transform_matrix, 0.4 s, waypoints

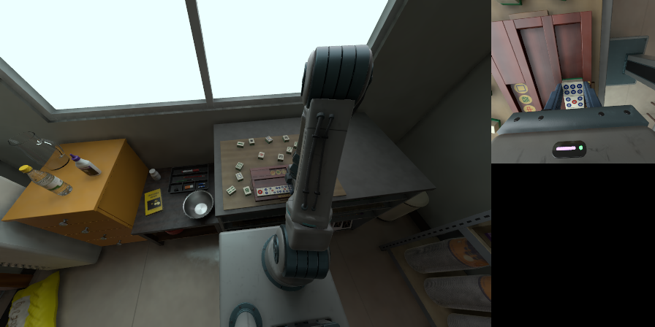R 357 -117 38, 0 1 -100, -100 -2 0, 39. Base. Camera -2 142 734, 61 -7 -79, -11 -99 0
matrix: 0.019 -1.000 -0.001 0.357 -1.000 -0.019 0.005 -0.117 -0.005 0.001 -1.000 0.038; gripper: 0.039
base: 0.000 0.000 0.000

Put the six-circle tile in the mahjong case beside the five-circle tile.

matrix: 0.019 -1.000 -0.002 0.357 -1.000 -0.019 0.005 -0.117 -0.005 0.002 -1.000 0.037; gripper: 0.054
